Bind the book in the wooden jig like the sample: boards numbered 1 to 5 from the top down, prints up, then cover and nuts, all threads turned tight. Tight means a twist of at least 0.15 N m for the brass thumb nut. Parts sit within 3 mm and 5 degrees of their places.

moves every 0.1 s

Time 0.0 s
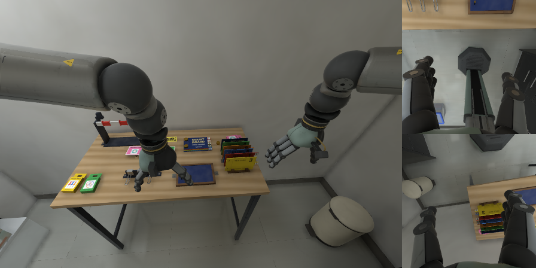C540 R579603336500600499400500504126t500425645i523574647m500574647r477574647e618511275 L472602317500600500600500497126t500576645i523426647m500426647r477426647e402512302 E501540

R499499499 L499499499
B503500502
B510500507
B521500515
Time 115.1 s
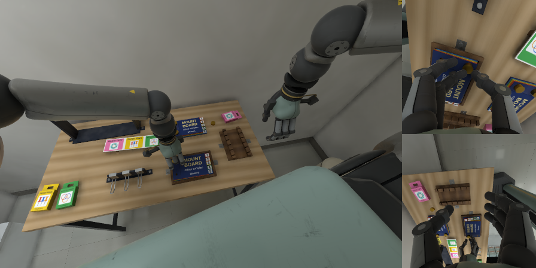C555 R561609332500600500518500402059t500461645i523538646m500538646r477538646e620511294 L469650323500600500459500591007t500513645i523470647m500489647r477471646e411543298 E478555

L499509495
L499512497
L499511499m500499501
L499513500500501500500t500499499m500498502
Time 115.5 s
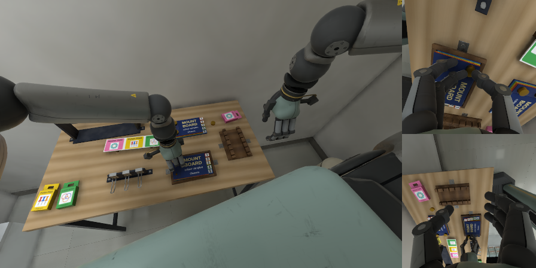C555 R561609332500600500518500402059t500461645i523538646m500538646r477538646e620512295 L469652323500600500459500591007t500514645i523470647m500490645r477471646e411545299 E478555

L499514500500508500500t500498499m500499503
L498514500500516500500t500497500m500501503
L498514500500520500500t500496500m500505502
L498514500500522500500t500495500m500507501e506500502
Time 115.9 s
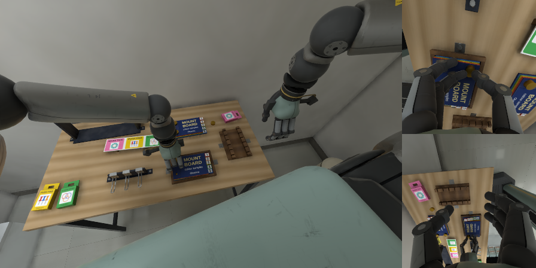C555 R561609333500600500518500402059t500461645i523538646m500538646r477538646e620512296 L469652324500600500478500597007t500514645i523470647m500489644r477471646e411544299 E478555

L498515500500521501500t500495500m500508501
L499515500500518501500
L499515500500511500500
hold
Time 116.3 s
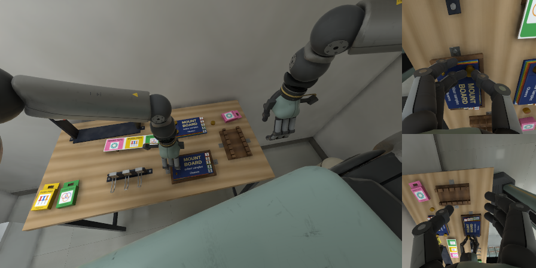C555 R561608333500600500518500402059t500461645i523538646m500538646r477538646e619511296 L469652324500600500502500600007t500513645i523470647m500489645r477471646e413541300 E478555

hold
hold
L499506499
L499498499
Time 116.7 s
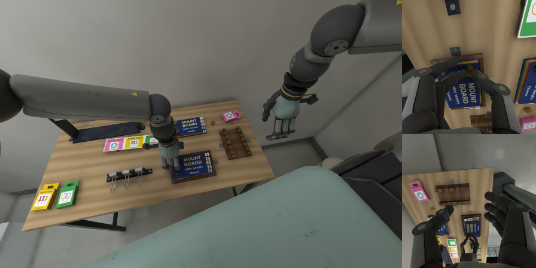C555 R561608333500600500518500402059t500461645i523538646m500538646r477538646e620511295 L469651323500600500503500600006t500513646i523470647m500490646r477471646e413540299 E478555

L499495499t500500499m500507500
L499492499501497500500t500500498m500505499
L500493498501483500500m500501500
L500496497500469500500t500501500
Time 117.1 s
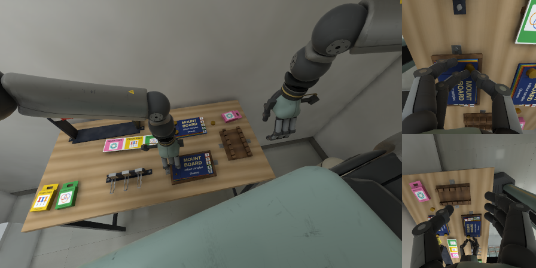C555 R561608332500600500518500402059t500461645i523538646m500538646r477538646e620511294 L469649323500600500485500599000t500512644i523470647m500495646r477471646e412540298 E478555

L501499498500462500500e498510501
L500500499500463500500
L500500499500477500500
hold
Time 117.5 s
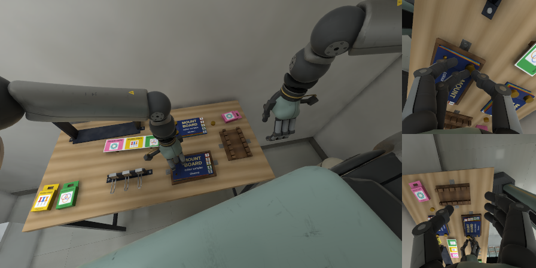C555 R561609332500600500518500402059t500461645i523538646m500538646r477538646e620512294 L469649322500600500446500584001t500513645i523470647m500494646r477471646e411544298 E478555

hold
hold
Lm500494500
hold
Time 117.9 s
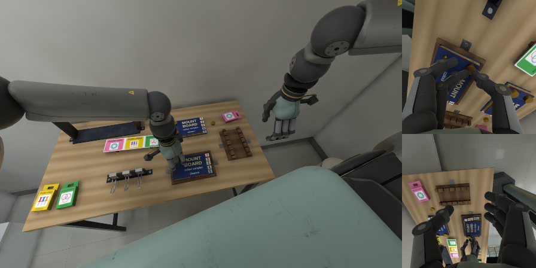C555 R561609332500600500518500402059t500461645i523538646m500538646r477538646e620512294 L469649322500600500446500584004t500513645i523470647m500492646r477471646e410544298 E478555

hold
Lm500498500
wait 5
L499502499500499499500
L499506500
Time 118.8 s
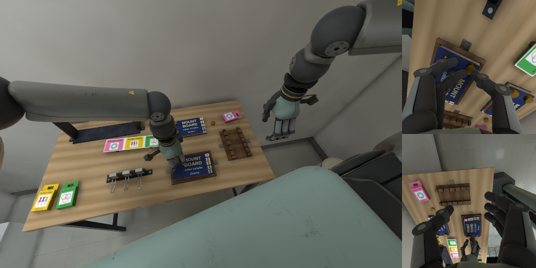C555 R561609332500600500518500402059t500461645i523538646m500538646r477538646e620512294 L469650323500600500446500584007t500513645i523470647m500489646r477471646e410544298 E478555

L499510500
L500512500
L499511499
L499513500501501500500m500499503
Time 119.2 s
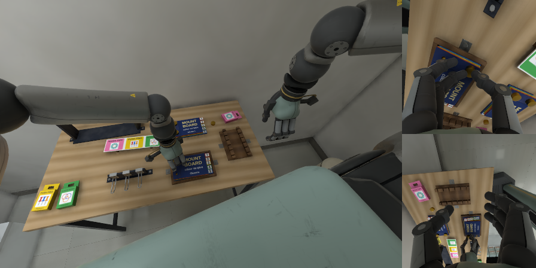C555 R561609332500600500518500402059t500461645i523538646m500538646r477538646e620512295 L469652324501600500446500584007t500513645i523470647m500489645r477471646e410547299 E478555

L498514500500508500500m500502502
L498514500500516501500t500498501m500504502
L498515500500520501500m500506501e508500503
L497515500500522500500t500497501m500508501
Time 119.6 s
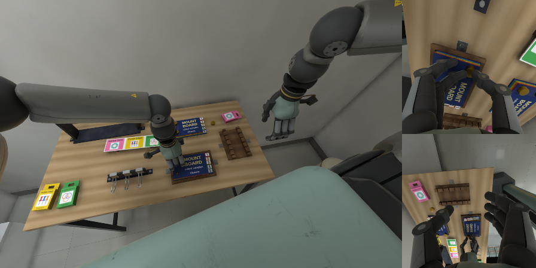C555 R561609333500600500518500402059t500461645i523538646m500538646r477538646e620512296 L469652324501600500463500593007t500513645i523470647m500489644r477471646e411545299 E478555

L498515500500521500500
L498515500500518501500
L498515500500511501500
hold
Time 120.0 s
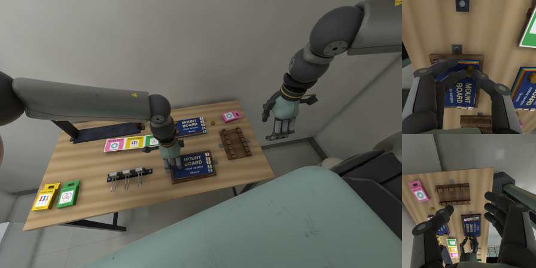C555 R561609333500600500518500402059t500461645i523538646m500538646r477538646e620512296 L469652324500600500488500599006t500513646i523470647m500489645r477471646e412542300 E478555

hold
L498503499
L499494499
L499500500t500499498m500498500
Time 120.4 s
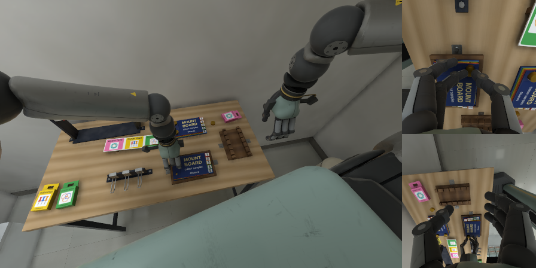C555 R561609332500600500518500402059t500461645i523538646m500538646r477538646e620511295 L469651323500600500488500599003t500512646i523470647m500492647r477471646e412541298 E478555

L499509499500502500500m500495500
L499510497500513500500t500501499
L499510498501526500500t500502500m500488505
L499510499500538500500m500486505
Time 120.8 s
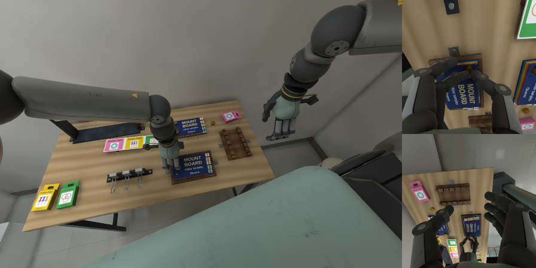C555 R561609332500600500518500402059t500461645i523538646m500538646r477538646e620512295 L469652324500600501507499600000t500513644i523470647m500495642r477471646e413541299 E478555

L498510500500547500500t500502501m500485506e510490502
L498509499500551501500t500503502m500485506
L498509499500550501500t500504503m500487505
L498509498499542501500t500504504m500489505
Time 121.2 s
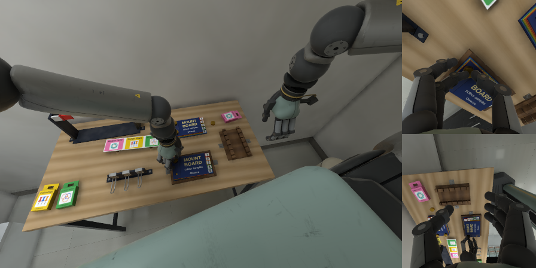C555 R561609332500600500518500402059t500461645i523538646m500538646r477538646e619511295 L469653325501600501571499570003t500513645i523470647m500493642r477471646e417534299 E478555

L497508498500533501500
L497500497500519500500t500500499m500500503
L497493497499504500500m500503502
L498492497499488500500t500499497m500505501
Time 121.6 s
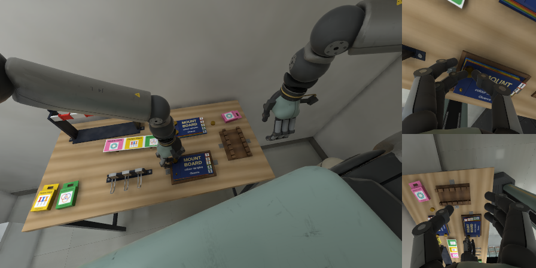C555 R561609332500600500518500402059t500461645i523538646m500538646r477538646e620511294 L469651324501600500588499547004t500513645i523470647m500491644r477471646e418531298 E478555

L499493497500474500500m500499503
L500496497500461500500t500500501m500496503e494508500
L500498497500451500500e495512501
L500499498500448500500m500497500
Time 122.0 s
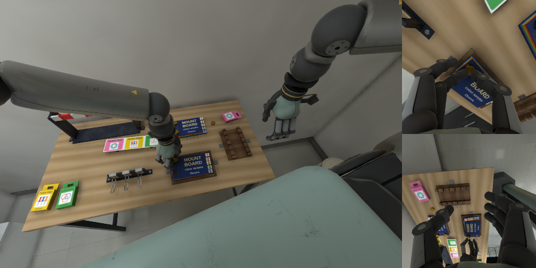C555 R561609332500600500518500402059t500461645i523538646m500538646r477538646e620511294 L469649323500600500551500586005t500513645i523470647m500490647r477471646e415534298 E478555

L500500498500447500500
L500500498500447500500
L500499498500448500500e494513500
L500499498500456500500
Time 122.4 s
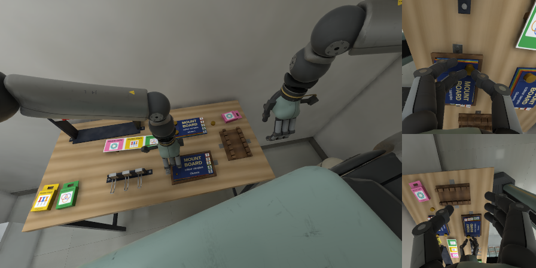C555 R561609332500600500518500402059t500461645i523538646m500538646r477538646e620511294 L469649323500600500474500597007t500513645i523470647m500489647r477471646e412541298 E478555

L500500498500466500500
L500500499500481499500
hold
hold
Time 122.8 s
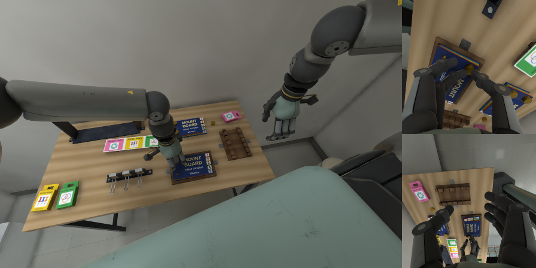C555 R561609332500600500518500402059t500461645i523538646m500538646r477538646e620512294 L469650323501600500445500583007t500513645i523470647m500489647r477471646e410544297 E478555

hold
L500502498500500501500
L501505498
L500509499
